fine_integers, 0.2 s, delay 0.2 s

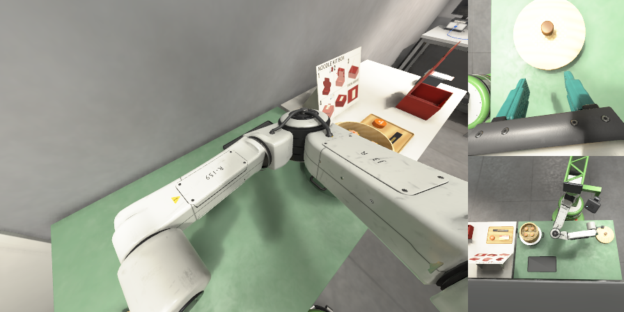R 497 324 158, -19 41 -89, 91 41 -1, 58. Base. Head -24 52. Camera 511 165 577, 56 -25 -79, -41 -91 0
49657,32395,15820,-14819,-22832,-3497,5800,0,0,0,-4172,9094

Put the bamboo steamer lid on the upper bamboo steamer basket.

46939,41375,12983,-12359,-23710,-3241,5800,15,24,0,-4145,9095
